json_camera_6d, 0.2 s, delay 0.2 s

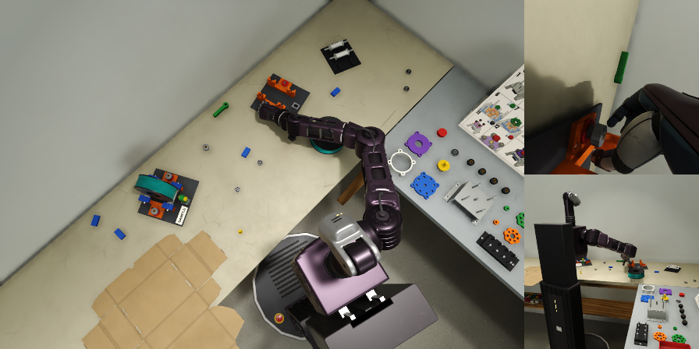R 20 -262 1401, 0 -58 82, -100 1 1, 19, tips 12 17 105, 13 61 105, 5 37 62, -8 34 55, -18 33 50. Base. Camera 1305, -1 -29 -96
{"arm": {"position": [0.020, -0.262, 1.401], "rotation": [0.015, 0.817, 0.577, -1.000, 0.014, 0.005], "gripper": 0.019, "thumb": [0.012, 0.017, 0.105], "index": [0.013, 0.061, 0.105], "middle": [0.005, 0.037, 0.062], "ring": [-0.008, 0.034, 0.055], "little": [-0.018, 0.033, 0.050]}, "base": [0.000, 0.000, 0.000]}

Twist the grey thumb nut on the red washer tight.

{"arm": {"position": [0.020, -0.260, 1.407], "rotation": [0.014, 0.817, 0.577, -1.000, 0.014, 0.005], "gripper": 0.018, "thumb": [0.013, 0.020, 0.105], "index": [0.013, 0.059, 0.105], "middle": [0.005, 0.037, 0.062], "ring": [-0.008, 0.034, 0.055], "little": [-0.018, 0.033, 0.049]}, "base": [0.000, 0.000, 0.000]}
